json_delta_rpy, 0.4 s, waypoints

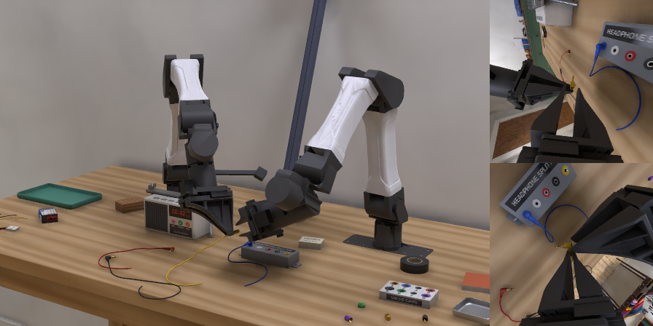R 367 70 883, 28 35 -89, 44 78 45, 6. L 354 96 888, 14 -88 -45, 11 46 -88, 21. Camera 1723 988 1438, -81 -53 -24, -54 84 0

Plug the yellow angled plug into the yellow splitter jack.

{"right": {"rotation": {"roll": -0.1, "pitch": 0.0, "yaw": 0.0}, "grip": 0.00}, "left": {"position": {"x": -2.3, "y": -6.7, "z": -4.2}, "rotation": {"roll": -0.4, "pitch": 0.0, "yaw": -0.2}}}
